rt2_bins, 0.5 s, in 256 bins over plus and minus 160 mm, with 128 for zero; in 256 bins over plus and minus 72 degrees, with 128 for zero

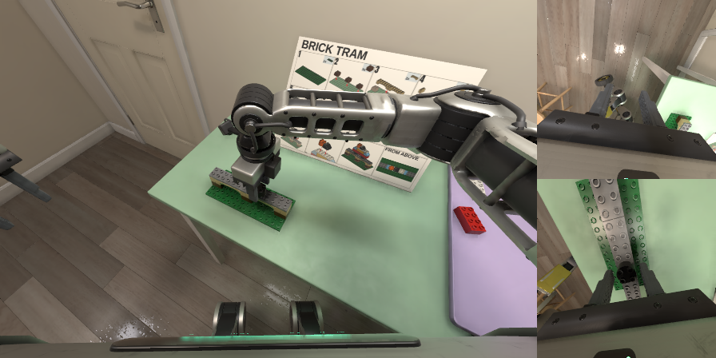R 385 17 70, 0 0 -100, 87 -48 1, 46. L 280 399 171, 0 0 -100, 88 -48 0, 46. Base. Head -1 53. Camera 114 -1 459, 61 -1 -80, -1 -100 0

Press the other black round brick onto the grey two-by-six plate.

0 147 79 153 128 129 110 150 128 128 128 128 128 128 148 128 128 128 128 128
